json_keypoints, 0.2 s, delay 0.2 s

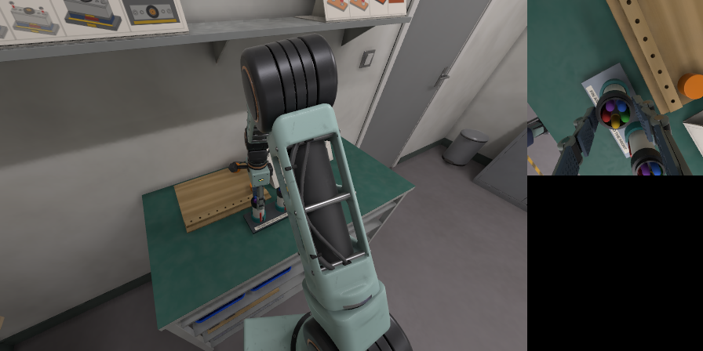R 500 116 135, 1 1 -100, 98 20 1, 56. Base. Camera 2 129 736, 72 -5 -69, -7 -100 0
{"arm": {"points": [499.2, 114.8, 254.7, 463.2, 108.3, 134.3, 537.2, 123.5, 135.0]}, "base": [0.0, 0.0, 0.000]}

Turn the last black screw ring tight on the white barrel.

{"arm": {"points": [499.5, 115.1, 254.7, 472.4, 134.0, 134.7, 528.2, 99.5, 134.6]}}
